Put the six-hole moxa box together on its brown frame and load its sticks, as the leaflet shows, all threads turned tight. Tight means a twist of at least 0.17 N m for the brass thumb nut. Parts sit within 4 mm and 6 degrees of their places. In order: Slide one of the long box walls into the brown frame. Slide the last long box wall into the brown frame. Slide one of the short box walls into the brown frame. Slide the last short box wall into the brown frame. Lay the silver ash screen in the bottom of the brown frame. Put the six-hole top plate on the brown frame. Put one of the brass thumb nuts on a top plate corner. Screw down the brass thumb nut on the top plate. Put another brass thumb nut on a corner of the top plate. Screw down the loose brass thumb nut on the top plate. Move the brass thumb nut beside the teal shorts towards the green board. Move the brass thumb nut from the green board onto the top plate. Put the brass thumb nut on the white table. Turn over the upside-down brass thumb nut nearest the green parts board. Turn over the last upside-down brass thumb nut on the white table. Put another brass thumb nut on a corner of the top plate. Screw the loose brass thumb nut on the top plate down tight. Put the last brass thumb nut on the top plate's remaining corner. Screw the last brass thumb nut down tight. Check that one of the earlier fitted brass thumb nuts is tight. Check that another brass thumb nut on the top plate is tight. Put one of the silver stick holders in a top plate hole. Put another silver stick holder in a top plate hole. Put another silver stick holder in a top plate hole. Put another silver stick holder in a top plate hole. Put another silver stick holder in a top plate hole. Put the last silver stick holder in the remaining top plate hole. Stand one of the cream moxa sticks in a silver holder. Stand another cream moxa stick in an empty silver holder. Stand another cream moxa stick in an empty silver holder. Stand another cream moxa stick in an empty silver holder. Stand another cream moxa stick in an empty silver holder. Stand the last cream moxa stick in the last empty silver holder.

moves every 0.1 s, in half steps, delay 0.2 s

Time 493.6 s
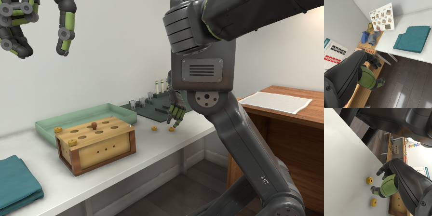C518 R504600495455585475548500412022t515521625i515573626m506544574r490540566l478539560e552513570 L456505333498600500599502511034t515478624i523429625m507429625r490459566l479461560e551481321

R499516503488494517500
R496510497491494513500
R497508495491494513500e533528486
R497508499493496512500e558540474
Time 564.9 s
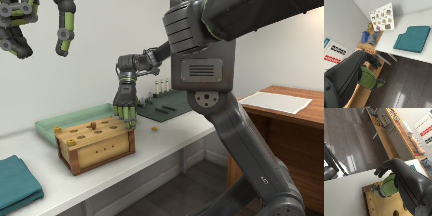C518 R468577443500600498496498400030t516524624i524569625m506570625r490541566l478539560e483536541 L456505332498600500599502511034t515478624i523429625m507429625r490459566l479461560e551481320

R496488502
R496472502501500502500
R491472509
R487484520t501500500
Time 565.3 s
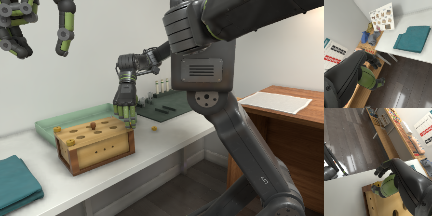C518 R468576443500600498496498400031t513524624i524569625m506570625r490541566l478539560e483536541 L456505332498600500599502511034t515478624i523429625m507429625r490459566l479461560e551481320

R486498522t505498501
R492510515t505498501
R497518508
R499520503
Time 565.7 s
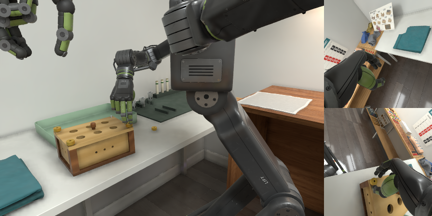C518 R465574446499600499496498400030t513525624i524569625m506570625r490541566l478539560e483533543 L455505333498600500599502511034t515478624i523429625m507429625r490459566l479461560e551481320

R501514502t501500500
R501506502
hold
hold
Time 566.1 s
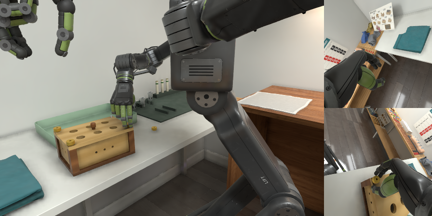C518 R465577446499600499496499400031t515524624i524569625m506570625r490541566l478539560e484535543 L455505332498600500599502511034t515478624i523429625m507429625r490459566l479461560e551481321

R499500498
R498502496t500505500i500496500m500495500
R498502496
Rt500505500i500495500m500495500
Rt500504500i500495500m500495500
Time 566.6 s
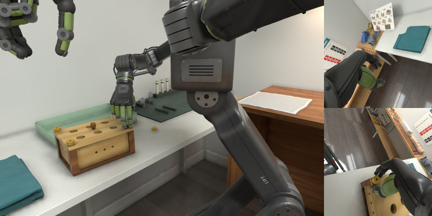C518 R464578446499600499496499400029t515525624i524569625m506569625r490541566l478539560e484535543 L455505333498600500599502511034t515478624i523429625m507429625r490459566l479461560e551481321

Rt500504500i500498500m500496500
Rt500505499i499497499m500498499
Rt502517494i499492497m500493496r500500498l501500498
Rt503526490i498487496m500489495r500500497
R501498502500502500500t502520493i498489497m500491496l501500497
R501498502498510501500t502520493i498488497m499490496r500500497
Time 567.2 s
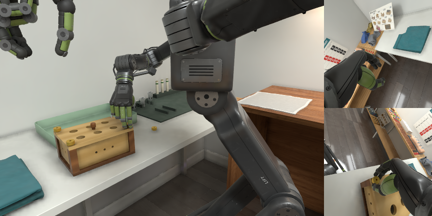C518 R464578445499600499496499400018t515531624i524564625m506563625r490541565l479539559e484535543 L455505332498600500599502511034t515478624i523429625m507429625r490459566l479461560e551481321

R501498502498518501500i498488496m499489496r500500497l501500498
R501498502500526500500t503521493m499490496l500500498
R501498502500534500500t504520493i498489496r500500497l500500498
R501498502500536500500e509510500
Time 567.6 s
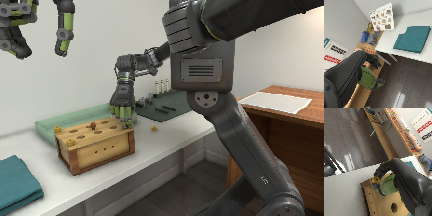C518 R464578445499600498489498401016t514532624i524564625m506562625r490540562l479539556e485536543 L455505333498600500599502511034t515478624i523429625m507429625r490459566l479461560e551481321

R501498502500534500500t506518494i498490497m500492497r500501497l500501498
R501498502500536500500t507519494l500501498
R501498502500536500500t509521492i498489496m500491496r500501498l500501498
R500498500500536500500t510523492i497488496m500490496r500501498l500501498
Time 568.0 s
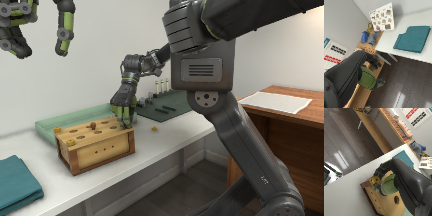C518 R464578445499600498465498406015t511532624i524563625m506562625r490541559l479540554e487539543 L455505332498600500599502511034t515478624i523429625m507429625r490459566l479461560e551481321

R500496500500534500500t511524491i497488496m500489495
R500496500500520500500t511523491r500501499l500501499
Rt511522492m500493497r500501499
Rt508519493i498485495m500499500
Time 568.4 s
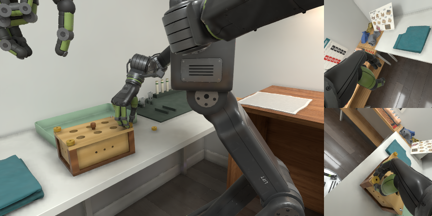C518 R464578446499600498441498419014t510532624i524564625m506560624r490542556l478541551e489544541 L455505333498600500599502511034t515478624i523429625m507429625r490459566l479461560e551481321

Rt508517494i498486495m500503502
Rt508516494i498488496m500504502
Rt507514495
Rt504507498i498494499m500501500 L487502504500504500500t500496500i500505500m500505500e480508487
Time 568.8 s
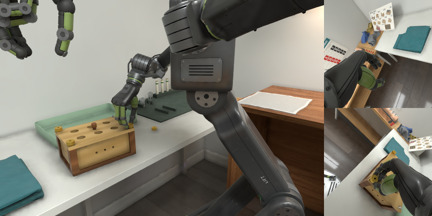C518 R464578445499600498439498421011t514534623i525565626m506556623r490543555l478542551e489545541 L455505333498600500599502511034t515478624i523429625m507429625r490459566l479461560e551481321

Rt499500500i500499500m500497499 L461508506500510500500e458510474
R501498502t500498500i500501500m500499499 L433516508500518500500t500496500i500505500m500505500e434506466
Rt500496500i500503500m500502499 L413526514500524500500t500496500i500505500m500505500e415504464
Rt501491500i500508499m500510500r500499502l500499501 L407532519500526500500i500505500m500505500e405510466
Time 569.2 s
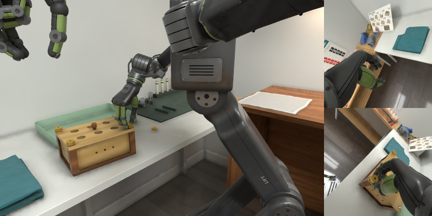C518 R464578445499600498439498420014t513533624i525567626m506557623r490543555l478542551e489545540 L450506333498600501600502505026t515474624i523433625m507433625r490459566l479461560e542483316

Rt502490500i499506499m500514501r500498506l501497503 L406536526498530501500t500496500i500505500m500506500
Rt501494501i499501500m500511502l500499504 L409538533498532501500t500496500i500505500m500506500
Rt501498501m500505502l500499503 L414540538501532502500t500496500i500505500m500506500
R501500502500486500500r500500502l501499505 L418544542501534502500t500496500i500505500m500506500
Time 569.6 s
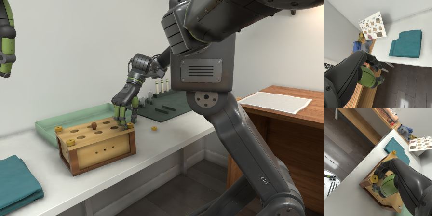C518 R464578445499600498439498421030t514525624i525573625m506566623r490541558l478541552e489545541 L432513336499600501599501487017t515471624i523439625m507439626r490459566l479461560e525485310

R502498499500460500500r500500502 L424546549499536503500t500496500i500506500m500506500
R504498498500440500500r500500502l501500504 L434546557499536503500t500496500i500506500m500505500
R502498499500432500500r500500502 L446546562500534500500t500496500
R502496499500428500500r500500502 L456546569500536500500t500496500
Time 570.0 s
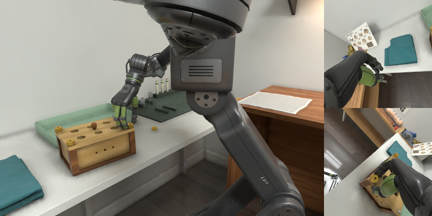C518 R465578445499600499451498413033t515523625i524571626m506571625r490541562l479539558e488542542 L413523345499600502592501461005t515466624i524445626m507446626r490459566l479461560e503492308

R504496498497428499500r500500502 L465546573499536503500t500496500
R505496497497444499500 L476546579499536503500t500495500i500501500
R504496498498472501500 L486548585501536502500t500498500m500501500
R503498501 L497546589501534502500t500493497i499505498m499504498r500500499l500500499
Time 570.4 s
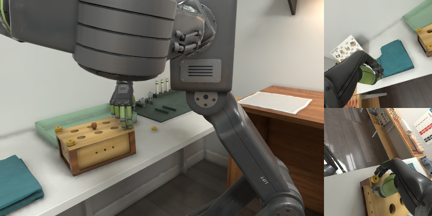C518 R465578445499600499502499400033t515523625i524571626m506571625r490541565l479539560e482533542 L402534360499600501578501438000t515461624i524449626m507449626r490459566l479461560e486502311

L506544593500534500500t501487495i498507497m499507496r500500497l501499498e452528526
L514544596500534500500t502482493i498509496m499509495l501500497e452530530
L520540595501532502500t501491497i499504498m500504498r500500497l501499497e459532529
L528542593501530502500t500498500i499501500m500501500r500500497
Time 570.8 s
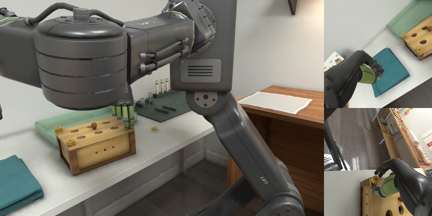C518 R465577444499600498514498401033t515523625i524571626m506571625r490541566l479539560e480532541 L400545379500600502559501419000t515458624i523451625m506451625r490459564l479461559e474509317

L533538591500528500500r500500497l500500498
L538536591500526500500t500498499i499502499m499501499r500499498l500500498
L540536592501526502500t500499499i500502499m500500499l500500499
L544534590500524500500t500498499r500500501l500500501
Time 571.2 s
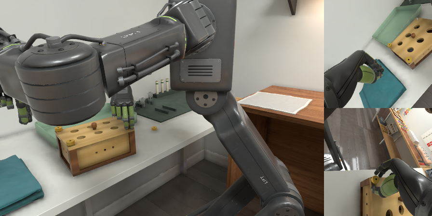C518 R465577444499600498514498401033t515523625i524571626m506571625r490541566l479539560e480532541 L405555400500600502538502408000t515458624i524449626m506450625r490459561l479460555e465516324

L548534588500524500500t500496499m500501499l500500501
L549534585501522502500i499502499
L551536586500522500500
L547532577500518500500t500497499e473526545
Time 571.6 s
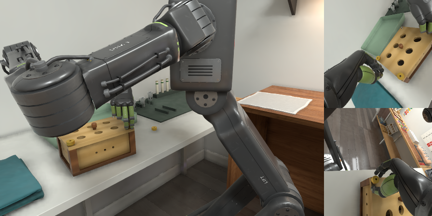C518 R465577444499600498514498401033t515523625i524571626m506571625r490541566l479539560e480532541 L414563419500600501520501402000t515458624i524450625m506450625r490459561l479460555e458524333

L537528558500514500500
L524518535500508500500
hold
L505500502
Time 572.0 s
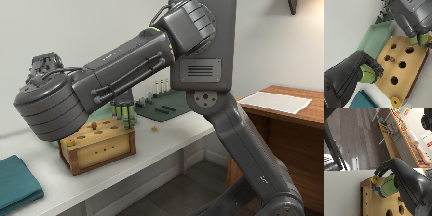C518 R465577444499600498514498401033t515523625i524571626m506571625r490541566l479539560e480533541 L423571435500600501506501400000t515458624i524449625m506450625r490459561l478460555e452530342

L502498499503500501500
hold
L502498499500500500500
hold
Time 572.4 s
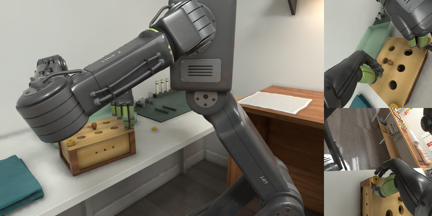C518 R465577444499600498514498401033t515523625i524571626m506571625r490541566l479539560e480532541 L425572437500600502505502400000t515458624i524449625m506450625r490459561l478460555e452531343

hold
R504498500
hold
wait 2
L505516502
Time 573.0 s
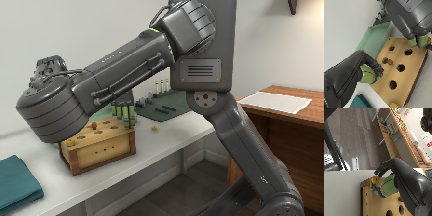C518 R465577444499600498514498401033t515523625i524571626m506571625r490541566l479539560e480533541 L425572437500600502505502400000t515458624i524449625m506450625r490459561l478460555e452531343

L509534500498500501500
L509534500
L504522500
L503514501
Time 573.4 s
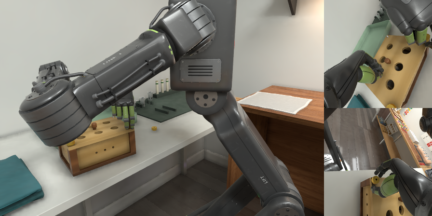C518 R465577444499600498514498401033t515523625i524571626m506571625r490541566l479539560e480533541 L425577437500600501505501400000t515458624i524449625m506450625r490459561l478460555e453533343

L503512501
Lt501488495i498507497m500506497
Lt503478490i497511495m499511494r500499499l500499499
Lt503474487i496513494m499512493r500499497l501499498
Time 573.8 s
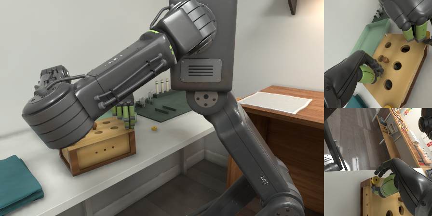C518 R465577444499600498514498401033t515523625i524571626m506571625r490541566l479539560e480533541 L425579437499600502505502400000t515458624i523450625m506450625r490459561l478460555e453534343

hold
Lr500499497l500499498
R502502499502500499500 Li499513494l500499498
R502504499t500506500i500494500m500494500 Lr499499498
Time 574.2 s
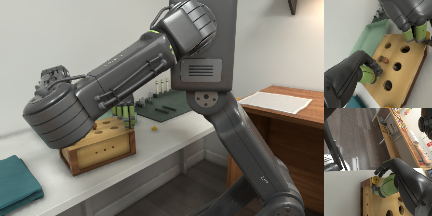C518 R465577444499600498514498401033t515523625i524571626m506571625r490541566l479539560e480533541 L426579437500600502505502400000t513456623i520451625m504452624r490458558l479459553e453534343

Rm500489500 Lt506476488l500500499
Rt500506500i500494500m500495500 Lt506475488
Rt500505500i500494500m500495500
Rt500505500m501500500
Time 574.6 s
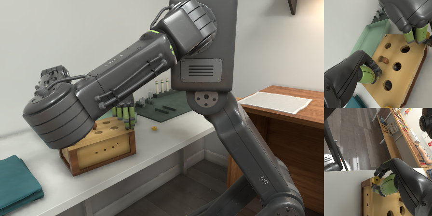C518 R465578444500600499514499401022t515528625i524566626m506564626r490541566l479539560e480533540 L426579437500600502505502400000t512457623i517450625m504452624r490457556l478458551e453534343

Rt501511497i499494498m500494498r500500499l500500499
R501500502500502500500t502522492i498489496m500489495r500500497l500500497
R501500502500512500500t502522491i498489495m499488494l501500497
R501498502500522500500t501512496i499493498m500493497r500500497
R500498500500534500500t502518494i498490497m499490496r500500497l501501498
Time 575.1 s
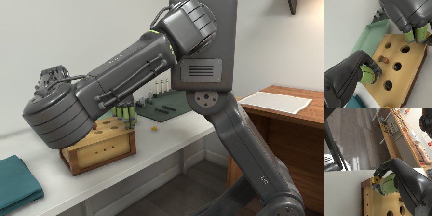C518 R465578444500600499513499401017t515531624i524563626m506563625r490541564l479539559e480533540 L426579437500600502505502400000t512457623i518450625m504452624r490457556l478459551e453534343

R500498500500542500500t504524491i498487496m499487495l500500498
R500498500498546501500t505525490m499487494r500500497l500500498
R498498501501546502500t507524491l500500498
R500496500501548502500t508522492i497489496m500489495r500501497l500500498
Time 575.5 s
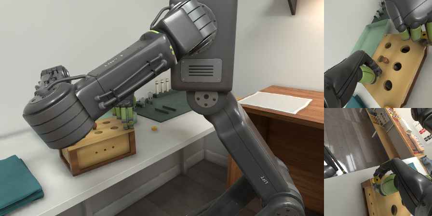C518 R466578444500600499490499401016t512532624i524562625m506563625r490541561l479540555e483535542 L426579437500600502505502400000t512457623i518450625m504452624r490457556l478459551e453534343

R500496500500548500500t510520492l500501498
R502498499500546500500t510519493i497489496m500492497l500501498
R502498499500542500500t511518494r499501498
R503496501500526500500t512518494i497490496m500493497l500501499
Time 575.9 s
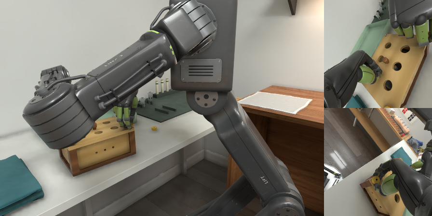C518 R465578444500600498456498410014t510533623i525563625m505561624r491541558l479540553e487541542 L426579437500600502505502400000t512457623i518450625m504452624r490457556l478459551e453534343

Rt513518494i497489496m501496498r499501499
R507498496t512516495m501499500r500501499
hold
Rr500501500
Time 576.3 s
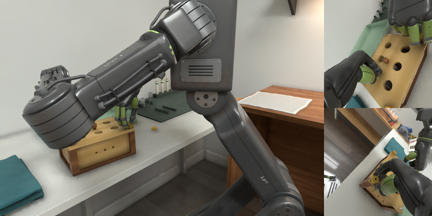C518 R465578445499600498439498421012t511533623i524563625m506557623r490542556l478541551e488545540 L426579437500600502505502400000t512457623i518450625m504452624r490457556l478459551e453534343

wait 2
Rt513515495
hold
Rt511512496i498491497m500499499
R507496496t504505499i499496499m500499500
R509494496t500499500i500501500m500501500
Rt500497500i500503500m500503500
R507496496t500496500i500505500m500505500
Rt502492500i500508500m500511501r500500503l500499503
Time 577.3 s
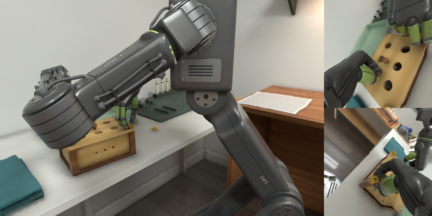C518 R465578445499600498439498421015t511532624i524565625m506558624r490543556l478542551e488545540 L426579437500600502505502400000t512457623i518450625m504452624r490457556l478459551e453534343

Rt503493501i500504500m500512501r500499504
Rt503496501i499501500r500498507l501497504
Rm500502500r500499504l501499504
R497488504t501499500i500501500m500500501r500501503l500499504
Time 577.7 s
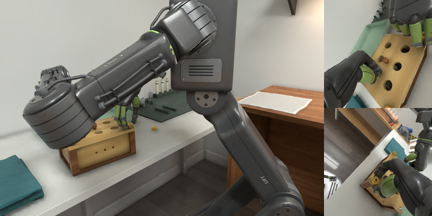C518 R465577444500600498439498421031t512524624i524572625m506569625r490543559l478541553e488545539 L426579437500600502505502400000t512457623i518450625m504452624r490457556l478459551e453534343

R492468511500498500500r500500502
R477460529500492500500i500501500l500500502
R453472554502486499500t501499500
R437486571500482500500r500499501
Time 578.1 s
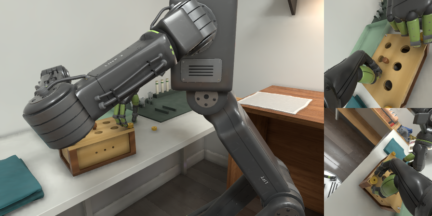C518 R464574445500600498440498420035t514522624i524572625m506572626r490542564l478539558e487543540 L426579437500600502505502400000t512457623i518450625m504452624r490457556l478459551e453534343

R432494580498480501500
R436502583500478500500r500499501
R439506584500476500500r500500501
R443512584500474500500r500500501
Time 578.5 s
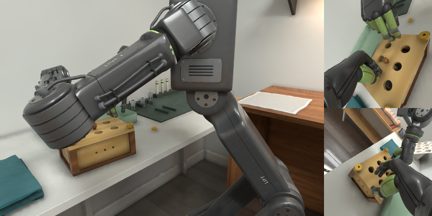C518 R452571459499600498450498413036t515521624i524572625m506572626r490541565l478539559e491532551 L426579437500600502505502400000t512457623i518450625m504452624r490457556l478459551e453534343

R449516587500470500500
R463520587500466500500
R478524582500464500500
R496528573500464500500
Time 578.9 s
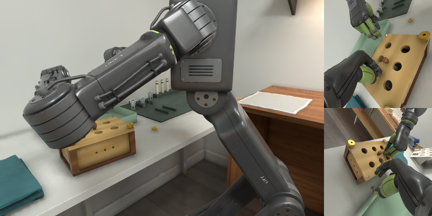C518 R439573478499600499468498405036t515521624i524572625m506572626r490540566l478539559e496527557 L426579437500600502505502400000t512457623i518450625m504452624r490457556l478459551e453534343

R515528562501464502500
R535530549501462502500e519498511
R557534539502462499500
R572534529502464499500
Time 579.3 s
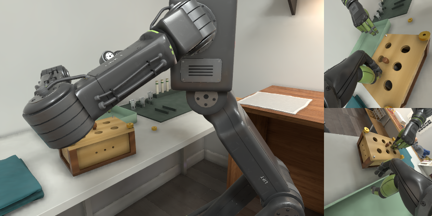C518 R437579495499600499494498400036t515521624i524572625m506572626r490540566l478539559e499528558 L426579437500600502505502400000t512457623i518450625m504452624r490457556l478459551e453534343

R588534515500466500500
R597534503500468500500
R600532495500472500500
R598528490500476500500
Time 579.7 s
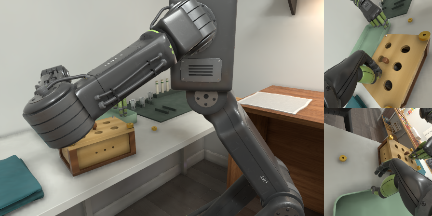C518 R452587501499600499522499402036t515521624i524572625m506572626r490540566l478539559e507528562 L426579437500600502505502400000t512457623i518450625m504452624r490457556l478459551e453534343

R598528487502478499500
R590528485501480497500e534496510
R567526487499486498500
R542518490500492500500
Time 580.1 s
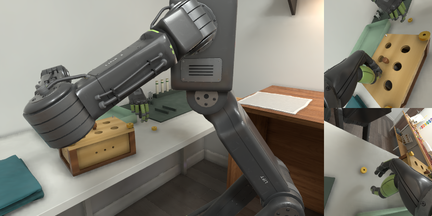C518 R476595499498600500542501409036t515521624i524572625m506572626r490540566l478539559e519528566 L426579437500600502505502400000t512457623i518450625m504452624r490457556l478459551e453534343

R520508495
hold
R500500500499500498500
hold
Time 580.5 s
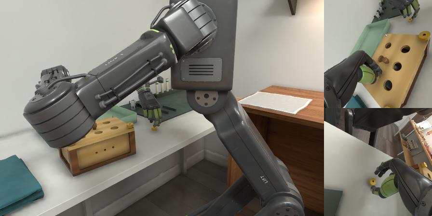C518 R484599498498600500547501412036t515521624i524572625m506572626r490540566l478539559e521528566 L426579437499600502505502400000t512457623i518450625m504452624r490457556l478459551e453534343

hold
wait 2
R499498498
R498498496
hold
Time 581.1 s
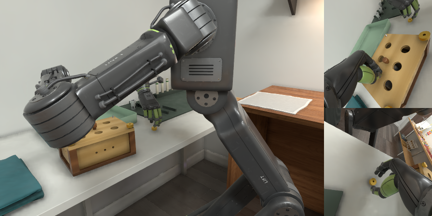C518 R484599498499600499547500412036t515521624i524572625m506572626r490540566l478539559e521528566 L426579437500600502505502400000t512457623i518450625m504452624r490457556l478459551e453534343

hold
hold
R500510500
R501522502
R502528499
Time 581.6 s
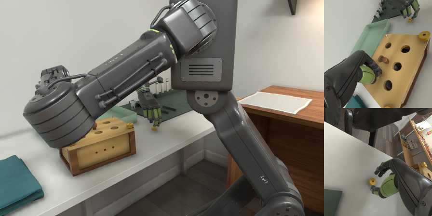C518 R483599498499600499547500412036t515521624i524572625m506572626r490540566l478539559e521529566 L426579437500600502505502400000t512457623i518450625m504452624r490457556l478459551e453534343

R500526500
R500516500
hold
hold
